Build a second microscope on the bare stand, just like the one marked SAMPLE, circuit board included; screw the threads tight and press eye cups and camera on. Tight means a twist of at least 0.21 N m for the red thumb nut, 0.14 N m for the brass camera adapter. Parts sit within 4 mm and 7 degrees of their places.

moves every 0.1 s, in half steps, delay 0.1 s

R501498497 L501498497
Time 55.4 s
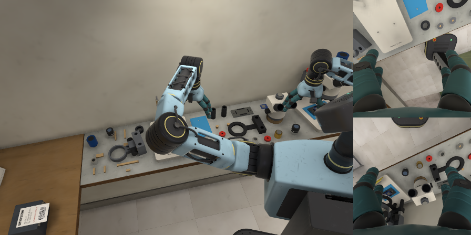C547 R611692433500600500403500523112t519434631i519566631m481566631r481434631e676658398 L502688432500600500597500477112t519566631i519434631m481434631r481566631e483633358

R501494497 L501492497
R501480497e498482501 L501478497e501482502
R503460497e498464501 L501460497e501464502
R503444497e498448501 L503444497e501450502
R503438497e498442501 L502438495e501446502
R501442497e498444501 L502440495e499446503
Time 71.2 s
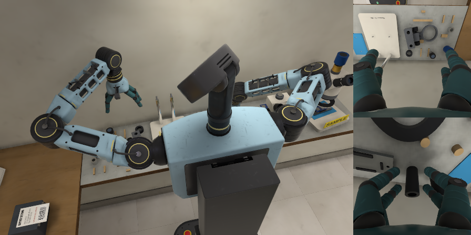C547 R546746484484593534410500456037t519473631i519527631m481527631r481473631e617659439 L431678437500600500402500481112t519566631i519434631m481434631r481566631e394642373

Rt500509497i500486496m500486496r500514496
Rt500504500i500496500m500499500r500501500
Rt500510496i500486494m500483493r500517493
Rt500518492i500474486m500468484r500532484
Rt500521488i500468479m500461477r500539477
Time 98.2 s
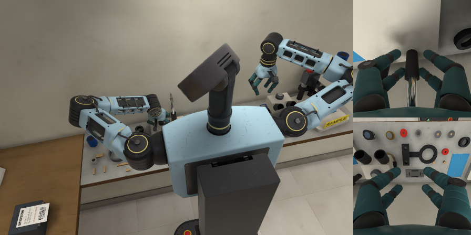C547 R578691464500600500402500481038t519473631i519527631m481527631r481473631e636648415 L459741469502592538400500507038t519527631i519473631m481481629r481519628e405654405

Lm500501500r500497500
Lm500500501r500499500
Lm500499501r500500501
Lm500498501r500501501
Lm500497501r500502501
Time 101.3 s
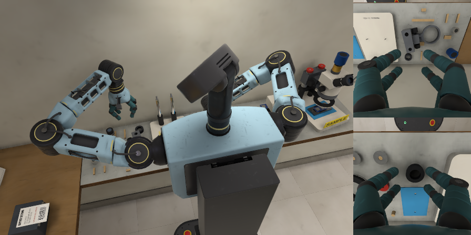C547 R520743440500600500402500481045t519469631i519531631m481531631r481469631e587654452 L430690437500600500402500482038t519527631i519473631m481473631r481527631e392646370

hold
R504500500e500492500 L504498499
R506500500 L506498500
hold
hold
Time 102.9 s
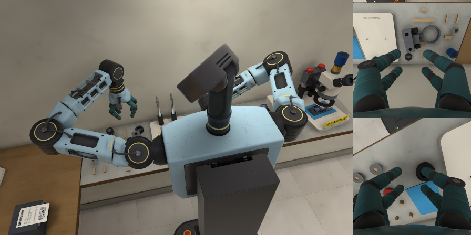C547 R517744441500600499404501528029t519477630i519522630m481522630r481479630e585655452 L430690437500600500402500482038t519527631i519473631m481473631r481527631e392646371

R482500504500604500500i500509502e488512502
R482500502500602500500m500505501e488512502
R484498502500596500500e484510502
R484498504500584500500e484510502
R486498503501570502500e487508500
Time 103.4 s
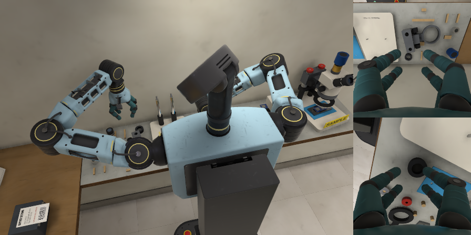C547 R513744442501600500445500584037t519473631i519526631m481526631r481473631e582657453 L430690437500600500402500482038t519527631i519473631m481473631r481527631e392646371

R488500502501552502500
R492500501501536502500
R494498500500520500500
hold
hold
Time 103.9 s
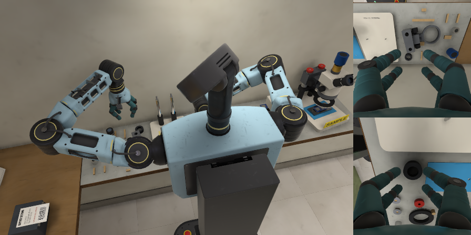C547 R510744443500600500479500598037t519473631i519527631m481527631r481473631e580658453 L430690437500600500402500482038t519527631i519473631m481473631r481527631e392646371

R502500499
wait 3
R502504499
R502510499501500502500
R502522499
R504532499501502502500
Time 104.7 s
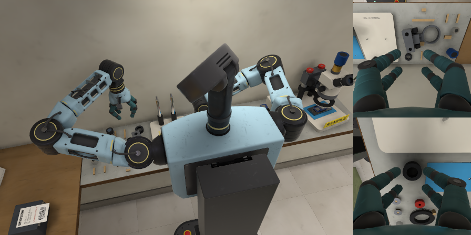C547 R510744443500600500480500598037t519473631i519527631m481527631r481473631e579659453 L430690437500600500402500482038t519527631i519473631m481473631r481527631e392646371

R503540497
R504540499
R502534499
R502524499
R501512497
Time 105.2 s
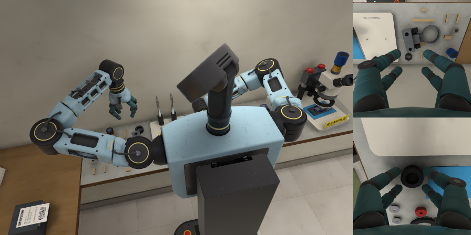C547 R510751443500600500481500598037t519473631i519527631m481527631r481473631e578663453 L430690437500600500402500482038t519527631i519473631m481473631r481527631e392646371

hold
hold
Rt500505500i500495500m500495500r500505500
hold
Rt500505500m500495500
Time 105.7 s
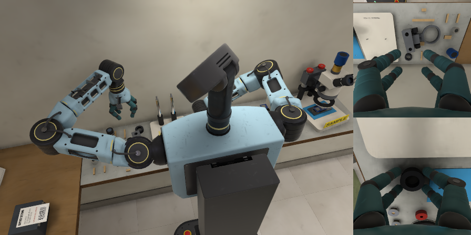C547 R510753443500600500481500598033t519476631i519525631m481525631r481475631e578664453 L430690437500600500402500482038t519527631i519473631m481473631r481527631e392646371

Rt500505500i500495500m500495500r500504500
Rm500496500r500504500
Rt500501500i500499500m500499500r500501500
Rt500506498i500490497m500490497r500510497
Rt500512495i500481493m500481493r500519493
Rt500516493i500476489m500476489r500524490
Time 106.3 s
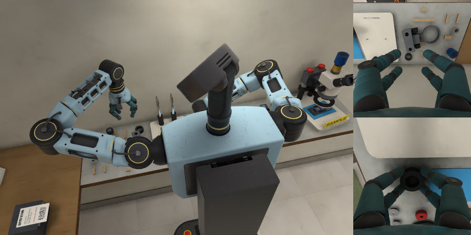C547 R510753443500600500481500598026t519479631i519521631m481521631r481478631e578664453 L430690437500600500402500482038t519527631i519473631m481473631r481527631e392646371

Rt500509497i500484494m500486495r500516495
Rt500506498m500490496r500516494
Ri500484494m500492497r500517494
Rr500517493
hold
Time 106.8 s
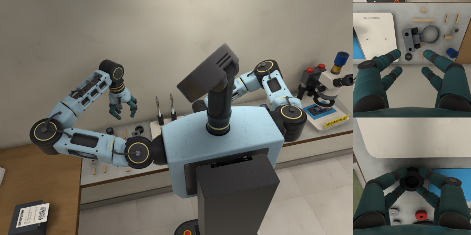C547 R510753443500600500481500598017t519485629i519518630m481514629r481480631e578664453 L430690437500600500402500482038t519527631i519473631m481473631r481527631e392646371

hold
R502490499
R502480499
R502464499500498500500e503476501
R504454500500494500500
R513444512500484500500
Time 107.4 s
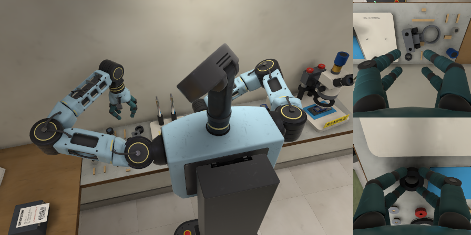C547 R510751443500600500481500598017t519485629i519518630m481514629r481480630e578662453 L430690437500600500402500482038t519527631i519473631m481473631r481527631e392646371

R527444528500472500500
R548456555500452500500t499506498i500482492m500489496r500519492
R566474580500434500500t499508498i500479491m500487495r500522491
R578498597500418500500t499509497i500477490m500485494r500524490
R586514605502406499500r500523490e563496485
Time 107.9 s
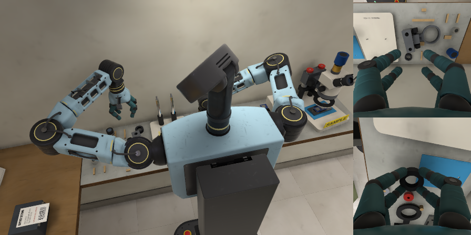C547 R516741450499600500459500591017t519485629i519518630m481515629r481481630e587656452 L430690437500600500402500482038t519527631i519473631m481473631r481527631e392646371

R588528606502402499500i500478490
R588534604502406499500m500484493
R579534592502422499500
R568532579502440499500
R549524559502462499500
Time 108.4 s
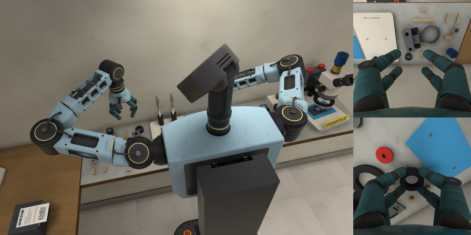C547 R531745470499600500416499554018t519484630i519518630m481516630r481481630e598658449 L430690437500600500402500482038t519527631i519473631m481473631r481527631e392646371

R534516539502476499500
R518508521
Rt499510496i501482492m501484494r501519492
Rt499508497i501485494m501488495r501515494
Ri501485494m501487495r501515494
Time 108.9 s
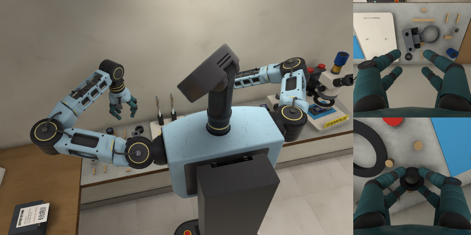C547 R539750480499600500405499532020t520482630i519518630m481518630r481481630e600660448 L430690437500600500402500482038t519527631i519473631m481473631r481527631e392646371

Ri501485494m501487495r501515494
Ri501485494m501487495r501515494
R501500497
R501502497
R501506497
R501508497499500498500
R501510497t499508498i501485494m501487496r501515494
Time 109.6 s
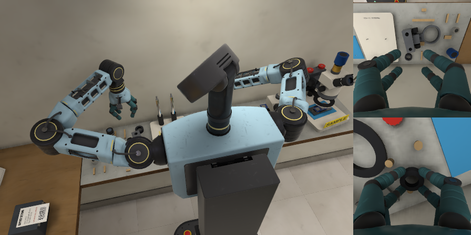C547 R539750480499600500405499532020t520482630i519518630m481518630r481481630e600660448 L430690437500600500402500482038t519527631i519473631m481473631r481527631e392646371

R501512497
R499512498
R499510498i501485494m501487496r501515494
Ri501485494m501487496r501515494
Ri501485494m501487495r501515494
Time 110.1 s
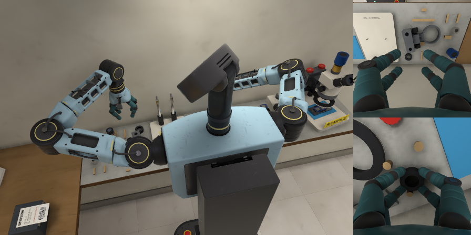C547 R539753480500600500405500532021t520482630i519518630m481518630r481481630e599661449 L430690437500600500402500482038t519527631i519473631m481473631r481527631e392646371

R501500497i501485494m501487495r501515494
Ri501485494m501487496r501515494
Ri502485494m502487496r502515494
Ri502485494m502487496r502515494
Rt499506498i501489496m501490497r501512496
Rt500502500i500496499m500497499r500504499
Rt500499500i500501500m500501500r500499500
Rt500497500i500503500m500503500r500497500
Rt500495500i500505500m500505500r500495500
Rt499491500i500508500m500509500r500492500
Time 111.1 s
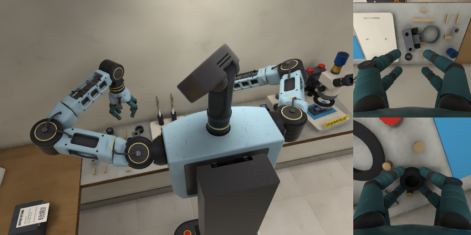C547 R539753480500600500405500532024t520480630i519520631m481520630r481479631e599661449 L430690437500600500402500482038t519527631i519473631m481473631r481527631e392646371

Ri500508500r500492500
Ri500505500r500496500
hold
Rm500501501
Rt500500501
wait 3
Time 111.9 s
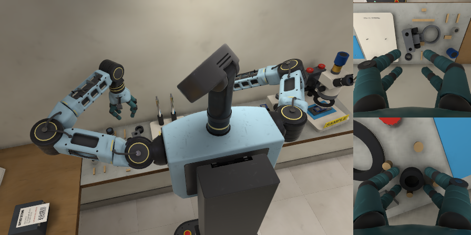C547 R539753480500600500405500532042t519471631i519529631m481530631r481471631e599662449 L430690437500600500402500482038t519527631i519473631m481473631r481527631e392646371

R501490497 L509504495
R501478497 L521508492
R503458497e506478500 L541518489
R508438497500498500500e513468495 L562526490
R518416491500492500500e529456487 L586540491
R531398486500486500500e545448477 L605550495t500506500i500494500m500494500r500506500
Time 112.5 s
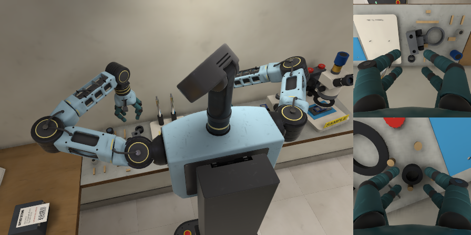C547 R539748480500600500405500532042t519471631i519529631m481529631r481471631e600659448 L435693436500600500402500482038t519527631i519473631m481473631r481527631e393645372

R546386479500480500500 L618558503499498498500
R557382475497476499500 L624560512
R564382472497470499500 L625562522r500503500
R567382469497468499500 L624564531e568478620
R571384467499466498500 L622564540e579486620
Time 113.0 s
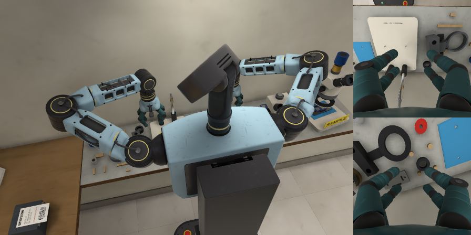C547 R548726476500600500402500519042t519471631i519529631m481529631r481471631e613649441 L457704437499600500402499481049t519533631i519468631m481468631r481532631e399640389

R575386466499466498500 L617566546e587494615
R579390465497468499500 L614564554501500497500
R580392462497468499500 L610566560
R580398462497472499500 L606564567
R578408463497476499500 L601566571
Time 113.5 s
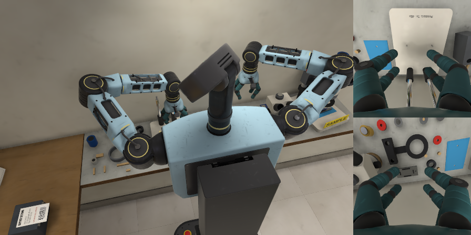C547 R564701469499600501400499494042t519471631i519529631m481529631r481471631e627645428 L483719449499600498402499481049t519533631i519467631m481467631r481533631e417639413

R569430466499482498500 L597566577503498497500
R558452472499488498500 L592566581e607552559
R541478478499492496500 L585568586
R527498486 L576568585
L562566575
